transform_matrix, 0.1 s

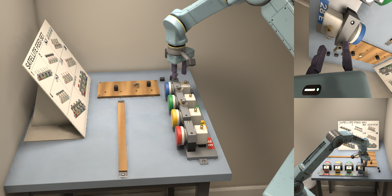R 652 -100 99, 0 0 -100, 19 98 0, 40. Base. Camera -3 928 692, 53 -69 -49, -80 -61 -1
matrix: -0.982 0.188 0.004 0.652 0.188 0.982 0.000 -0.100 -0.004 0.001 -1.000 0.099; gripper: 0.040
base: 0.000 0.000 0.000

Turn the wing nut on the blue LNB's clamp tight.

matrix: -0.975 0.224 0.004 0.672 0.224 0.975 -0.001 -0.105 -0.004 0.000 -1.000 0.099
